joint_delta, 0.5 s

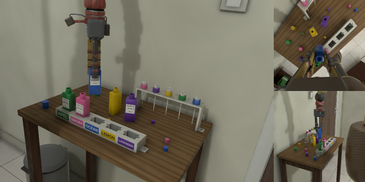R joints 4 18 35 101 1 25 23, 526 -29 191, 1 1 -100, -48 -88 -1, 29. Torso joints 400. Base. Camera 110 -671 433, 65 66 -38, 73 -68 9

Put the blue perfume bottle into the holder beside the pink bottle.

R587507520510489470857490 B500500500
